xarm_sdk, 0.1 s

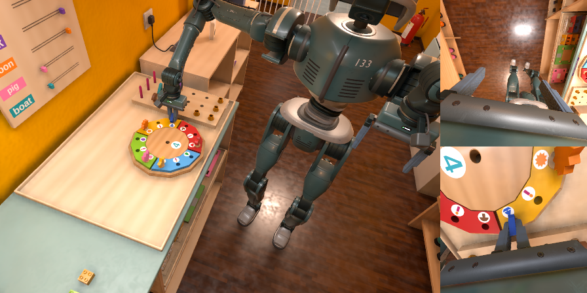R 269 -519 64, 0 0 -100, 26 -97 0, 11. L 358 201 437, 0 0 -100, 0 -100 0, 110. Base. Camera 950 80 911, -59 -31 -75, -55 83 10
right.set_servo_cartesian([269.3, -519.1, 64.0, 179.9, 0.2, 14.9])
right.set_gripper_position(86)
left.set_servo_cartesian([357.5, 201.4, 437.3, 180.0, 0.0, 0.1])
left.set_gripper_position(850)
base.move(0.0, 0.0, 0.0)

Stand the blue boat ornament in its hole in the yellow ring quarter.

right.set_servo_cartesian([269.3, -519.0, 64.2, 179.9, 0.2, 15.0])
right.set_gripper_position(171)
left.set_servo_cartesian([357.6, 201.3, 437.3, 180.0, 0.0, 0.1])
base.move(0.2, 0.0, 0.0)
